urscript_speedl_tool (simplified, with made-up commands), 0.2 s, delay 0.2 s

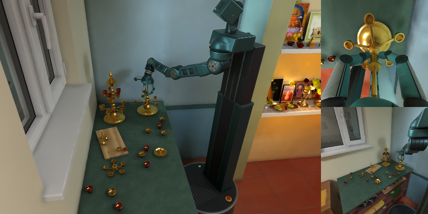R -78 852 1626, 0 100 0, 48 0 88, 23, tips 0 -20 152, 17 10 152, -17 10 152. Base. Camera 1019, 2 51 86, 100 -3 0

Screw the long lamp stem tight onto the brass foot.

speedl(in_tool([0.001, 0.001, 0.002, 0.00, 0.01, 1.69]), a=5)
rq_move(245)
set_thumb([0.000, 0.023, -0.011])
set_index([-0.016, -0.012, -0.017])
set_middle([0.020, -0.014, -0.017])
set_base([0.000, 0.000, 0.00])
